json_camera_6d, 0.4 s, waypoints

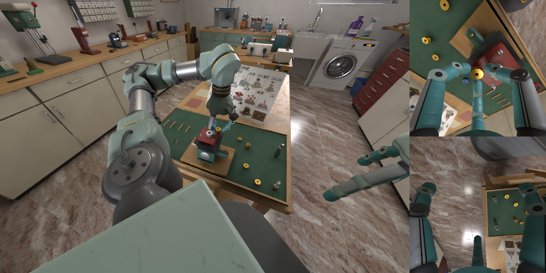R 308 103 244, 0 71 70, -52 -60 61, 142, tips 0 -82 147, 71 41 147, -71 41 147. L 53 -34 547, 0 71 70, -59 57 -57, 28, tips 0 22 146, 19 -11 147, -19 -11 146. Base. Head 59 45. Camera 538, 0 -71 -70
{"right": {"position": [0.308, 0.103, 0.244], "rotation": [-0.854, 0.365, -0.370, -0.520, -0.600, 0.607], "gripper": 0.142, "thumb": [0.000, -0.082, 0.147], "index": [0.071, 0.041, 0.147], "middle": [-0.071, 0.041, 0.147]}, "left": {"position": [0.053, -0.034, 0.547], "rotation": [0.805, 0.415, -0.424, -0.593, 0.567, -0.572], "gripper": 0.028, "thumb": [0.000, 0.022, 0.146], "index": [0.019, -0.011, 0.147], "middle": [-0.019, -0.011, 0.146]}, "base": [0.000, 0.000, 0.000], "head": [1.022, 0.779]}

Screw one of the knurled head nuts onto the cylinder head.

{"right": {"position": [0.309, 0.103, 0.245], "rotation": [-0.854, 0.366, -0.370, -0.520, -0.601, 0.606], "gripper": 0.142, "thumb": [0.000, -0.082, 0.147], "index": [0.071, 0.041, 0.147], "middle": [-0.071, 0.041, 0.147]}, "left": {"position": [0.053, -0.035, 0.546], "rotation": [0.970, -0.173, 0.169, 0.242, 0.680, -0.692], "gripper": 0.028, "thumb": [0.000, 0.022, 0.147], "index": [0.019, -0.011, 0.147], "middle": [-0.019, -0.011, 0.146]}, "base": [0.000, 0.000, -0.001], "head": [1.021, 0.779]}
